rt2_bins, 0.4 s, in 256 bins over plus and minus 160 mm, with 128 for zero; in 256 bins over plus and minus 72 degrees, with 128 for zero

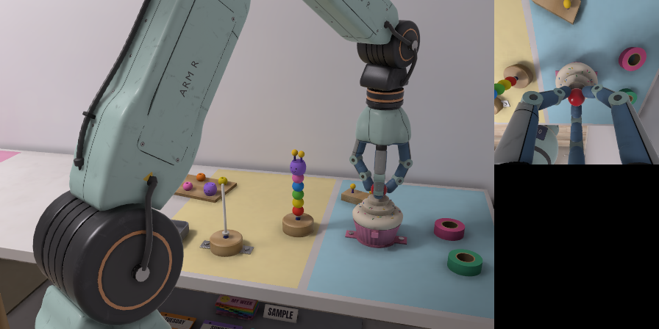R 459 -142 104, 0 0 -100, -26 -96 0, 21, tips 0 -18 146, 16 9 146, -16 9 146. Base. Camera -338 -360 475, 79 49 -37, 51 -86 -4

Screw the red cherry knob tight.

0 128 128 128 128 128 95 245 128 128 128 128 128 128 128 129 128 128 128 128
